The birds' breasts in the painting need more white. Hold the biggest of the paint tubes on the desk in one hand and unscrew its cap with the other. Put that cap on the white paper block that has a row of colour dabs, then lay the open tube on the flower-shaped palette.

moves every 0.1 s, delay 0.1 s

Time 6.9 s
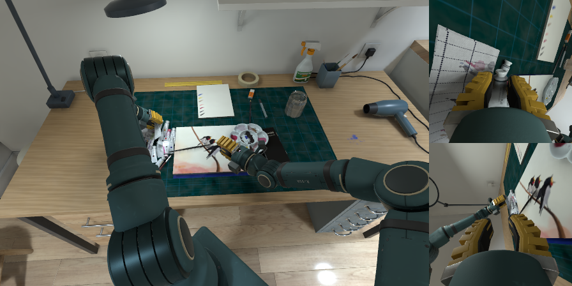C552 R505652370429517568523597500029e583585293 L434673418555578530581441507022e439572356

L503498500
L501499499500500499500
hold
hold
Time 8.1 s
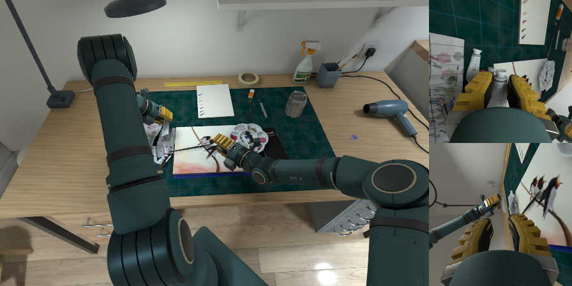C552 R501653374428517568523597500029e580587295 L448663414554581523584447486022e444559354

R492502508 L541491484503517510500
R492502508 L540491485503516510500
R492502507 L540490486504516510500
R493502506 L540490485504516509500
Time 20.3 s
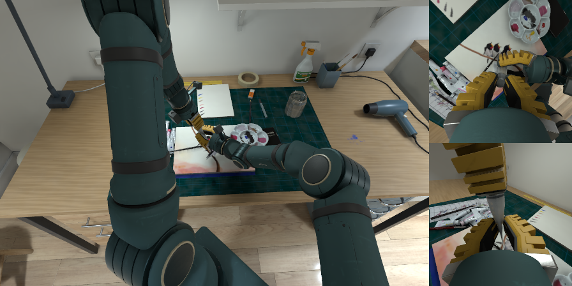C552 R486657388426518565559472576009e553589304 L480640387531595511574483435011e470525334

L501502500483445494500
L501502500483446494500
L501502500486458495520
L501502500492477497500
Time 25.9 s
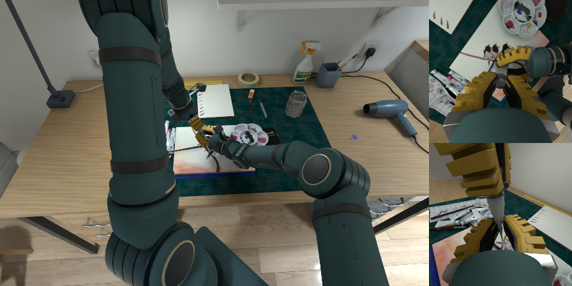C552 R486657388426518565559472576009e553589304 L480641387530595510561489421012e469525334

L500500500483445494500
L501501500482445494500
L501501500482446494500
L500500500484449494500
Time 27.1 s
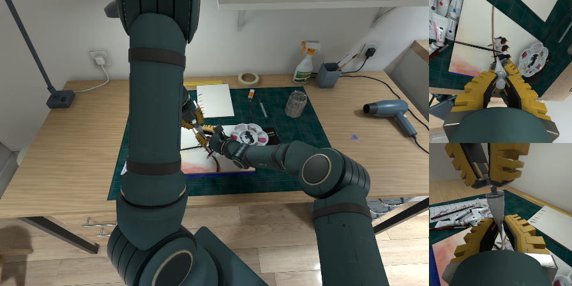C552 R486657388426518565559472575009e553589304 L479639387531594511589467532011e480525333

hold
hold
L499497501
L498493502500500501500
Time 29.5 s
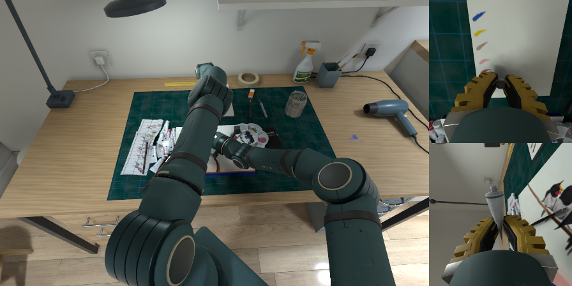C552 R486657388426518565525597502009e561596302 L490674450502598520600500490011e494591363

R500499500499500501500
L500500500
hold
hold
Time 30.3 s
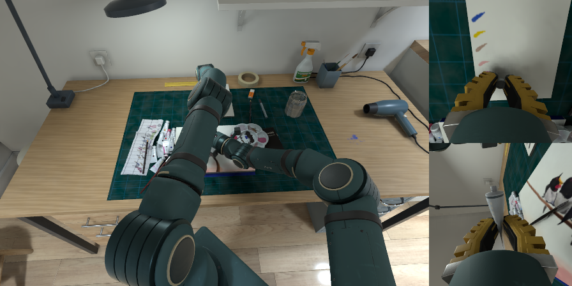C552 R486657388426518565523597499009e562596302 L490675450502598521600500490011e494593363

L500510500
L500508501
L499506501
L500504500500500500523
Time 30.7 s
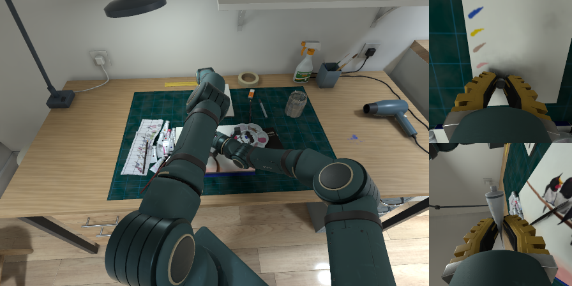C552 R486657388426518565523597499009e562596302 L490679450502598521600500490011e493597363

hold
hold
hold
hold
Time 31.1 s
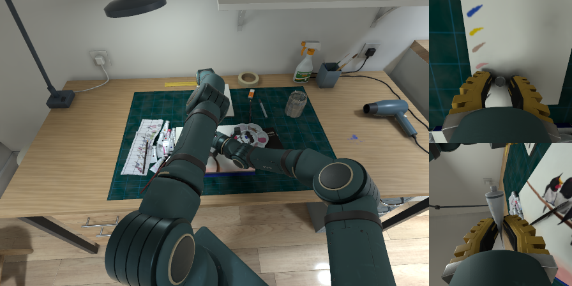C552 R486657388426518565523597499009e562596302 L490680450502598521600500490034e493598363

hold
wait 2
L500495499
L500488497
L500477492500502499500
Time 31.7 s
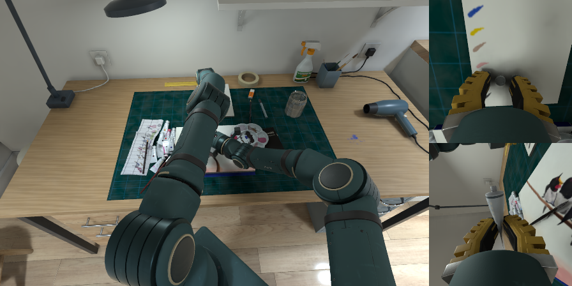C552 R486657388426518565523597499009e562597302 L490679450502598521600500490034e493597363

L499470485500505498500
L499466475500510497500
L500465466500514496500
L500464460500517495500
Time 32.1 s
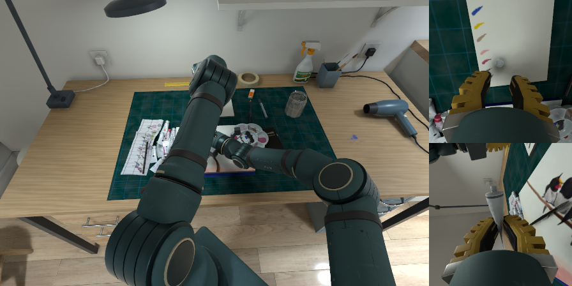C552 R486657388426518565523597499009e562597302 L489666443507598521598497481034e496579361

L500464457500518494500
L500465456500519494500
L499466457499519494500
L500470456499518494500
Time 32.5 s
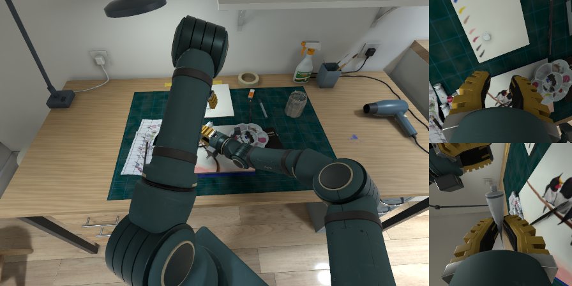C552 R486657388426518565523597500009e562597302 L490652425520596519589490456034e490552354

L500476455499517494500
L501488454500514496500
L501497456500510497500
L501503465499506498500
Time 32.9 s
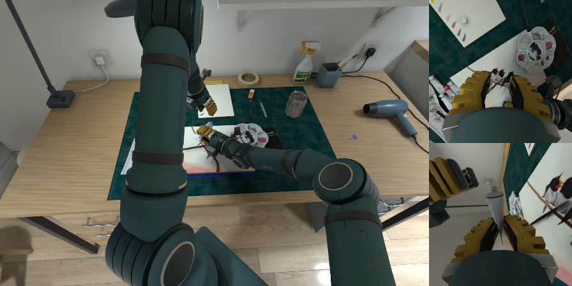C552 R486657388426518565523597500009e562597302 L490644406530594513577484438034e480536344

L500504477499504498500
L501503488
L500501496
R500500500
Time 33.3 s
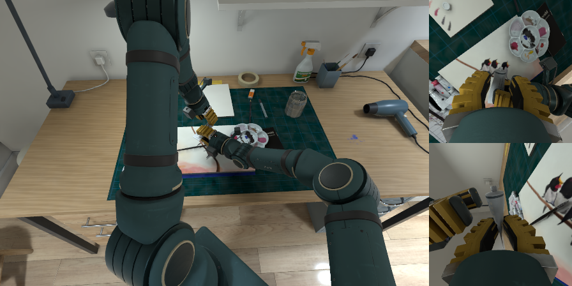C552 R486657388426518565523597499009e562597302 L490645397533594511573482434034e475532341

hold
hold
L500504500
L502508500500500501500
L504513501499501501500
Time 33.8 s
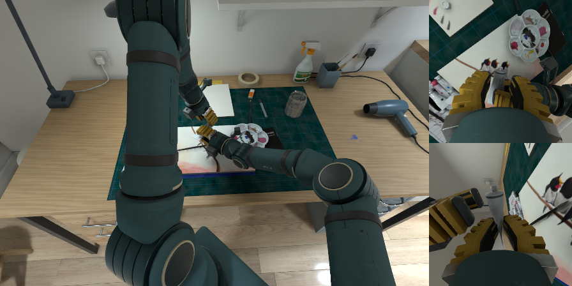C552 R486657388426518565523597499009e562597302 L490646397533594511573482434034e476532341

L505516501
L504518500
L504516500
L503512499
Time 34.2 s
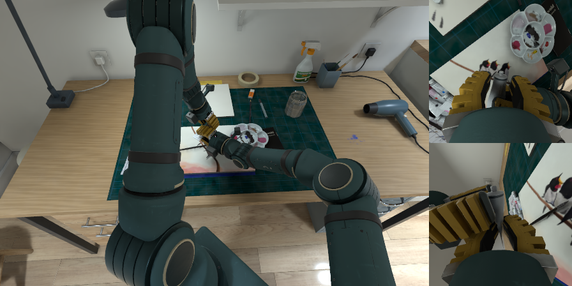C552 R486657388426518565523597499009e562597302 L492652398532594510573482434034e477536345

L502508500
hold
hold
hold
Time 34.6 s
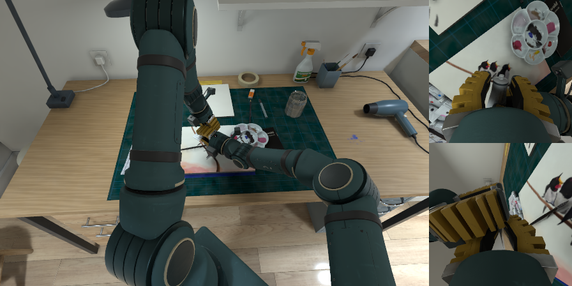C552 R486657388426518565523597499009e562597302 L493655398532594510573482434034e477538347

L500500500500500501486
hold
hold
hold
hold
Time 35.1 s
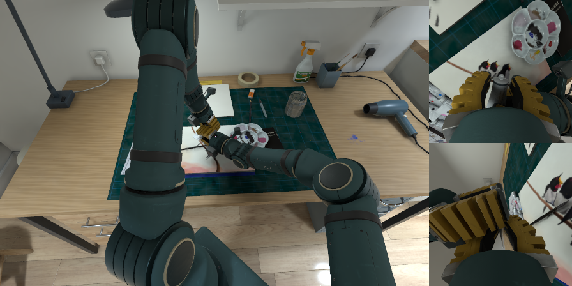C552 R486657388426518565523597499009e562597302 L493655398531594510573483434031e478538346

hold
R500500500500500500519
L500500499500500499495
hold
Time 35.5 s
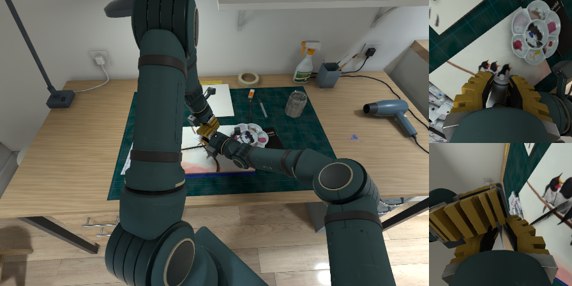C552 R486657388426518565523597499009e562597302 L493655398531594510573483434024e478538346

L500500500500500500500
hold
hold
hold
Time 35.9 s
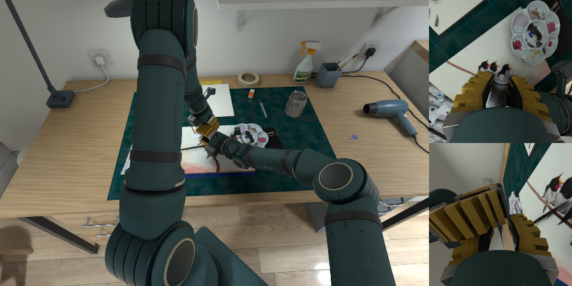C552 R486657388426518565523597499028e562597302 L493655398532594510573483434024e477538346

hold
R506499495 L500500501
R513497489500500500522 L499500504
R523493481 L500500507
R529490473500500500540e533479488 L502500510
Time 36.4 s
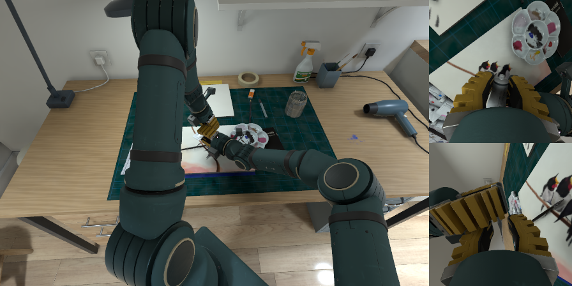C552 R489656386426518565523597499028e565595301 L493655398532594510573483434024e478539347

R535486468500500500540 L511501510501498501500
R536484465500500500540 L521504510502495502500
R536483465500499500540 L535506508503493504500
R532484468500499500520 L544508507503491505500
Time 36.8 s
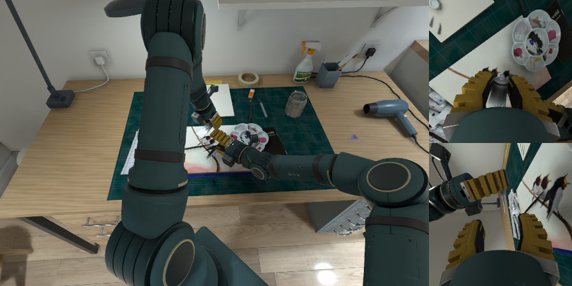C552 R502651374426518565523597499067e580586295 L497656402530595512575484436024e482541348

R524488476 L550509506503490505500
R516492484 L551510506504490505500
R507496492 L550511506504491505500
L548512506504491505500
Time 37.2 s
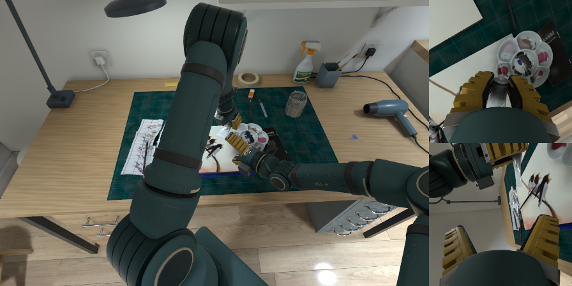C552 R512645363426518565523597500087e590578288 L516660405522596519584492446024e500545346

R500500500 L541514506503493504500
L534515506502495502500
L522513505502497501500
L514509503501498501500
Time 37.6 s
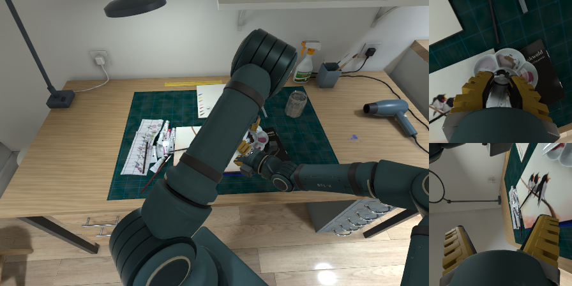C552 R513645363426518565523597500087e591578287 L534665408514596525589499455024e520554341

L506504501
L502501500
hold
hold
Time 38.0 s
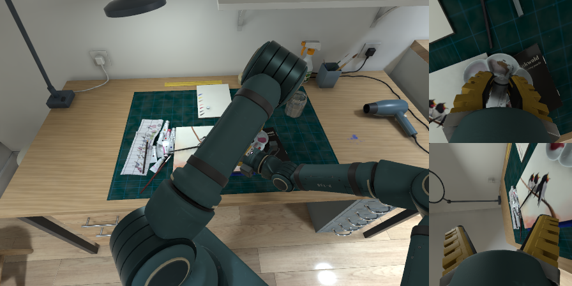C552 R513645363426518565523597500087e591578287 L537668408513596526590500456024e524558340

L500502500
L500505500
L500509500
L500511500
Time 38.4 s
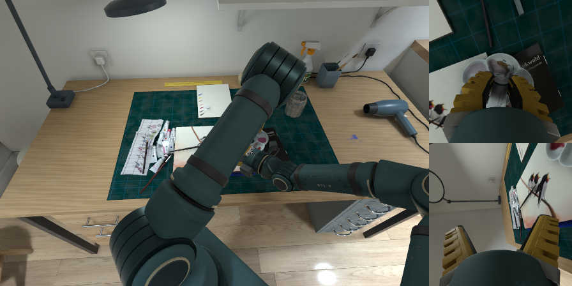C552 R513645363426518565523597500087e591578287 L537669408513596526590500456024e524558340

L500511500
L500509501
L500506500
L500503500500500500511
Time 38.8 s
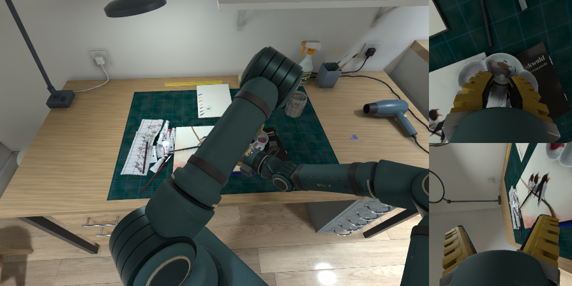C552 R513645363426518565523597500087e591578287 L537674408513596526590500456024e524562342

L500501500
hold
hold
hold
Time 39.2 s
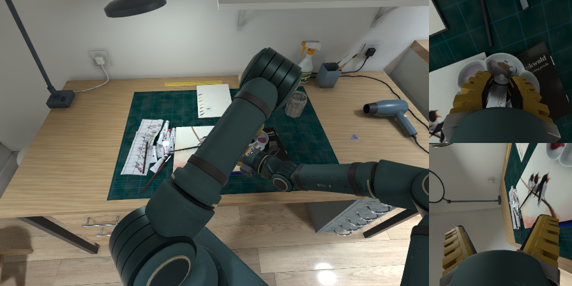C552 R513645363426518565523597500087e591578287 L537674408513596526590500456034e524562342

hold
hold
hold
L500495500
L500487499500500500520
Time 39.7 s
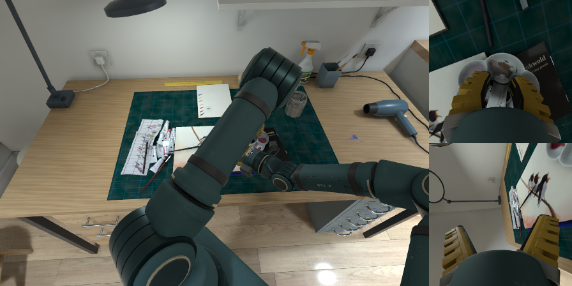C552 R513645363426518565523597500087e591578287 L537674408513596526590500456036e524562342

L499475496
L496467491500500500540
L492460484500500500539
L488456476500500500528
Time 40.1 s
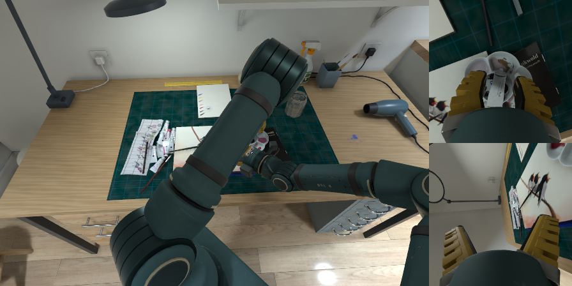C552 R513645363426518565523597500087e591578287 L537665407513596526590500456058e523555339

L486455472
L487459473
L490469479
L493480487
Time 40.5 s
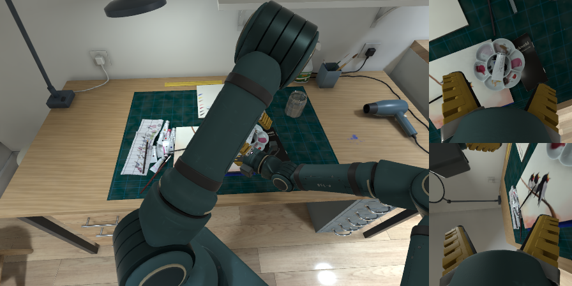C552 R513645363426518565523597500087e591578287 L532647396513595527590500456087e518537328

L496491494
L499497498
hold
hold
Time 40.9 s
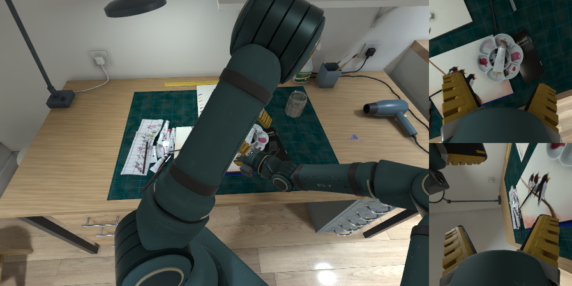C552 R513645363426518565523597500087e591578287 L530642393513596526590500456087e517532324

hold
hold
hold
hold
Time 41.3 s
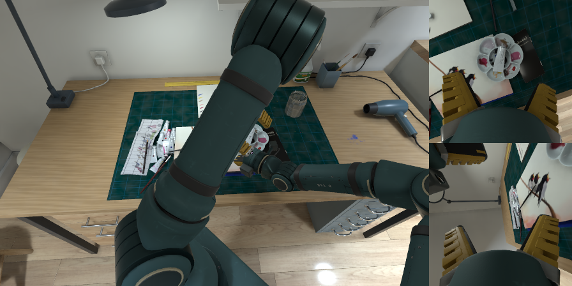C552 R513645363426518565523597500087e591578287 L530642393513596526590500456087e517532324

hold
hold
hold
hold
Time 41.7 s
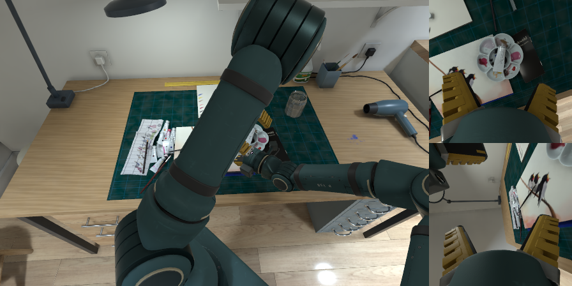C552 R513645363426518565523597500087e591578287 L530642393513596526590500456087e517532324

hold
hold
hold
hold
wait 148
done
